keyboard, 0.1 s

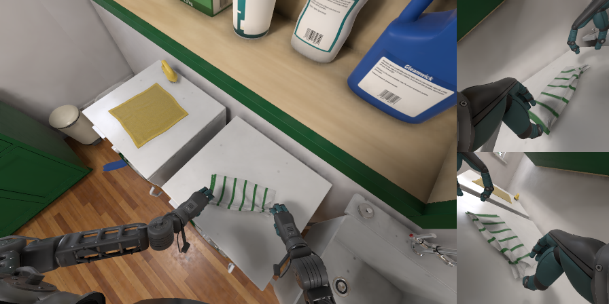R 182 739 40, -4 96 26, -18 -26 95, 42, tips 15 18 124, 21 75 125, 4 76 125, -13 76 122. L -90 735 99, 18 96 21, -62 28 -74, 42, tips 15 -18 124, 21 -75 126, 4 -75 125, -13 -76 121. Base. Head 14 66. Camera 818, 0 91 40, 100 0 0

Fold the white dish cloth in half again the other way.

R> a5 w9 k1 q3 L> d6 w1 e3 j1 x1
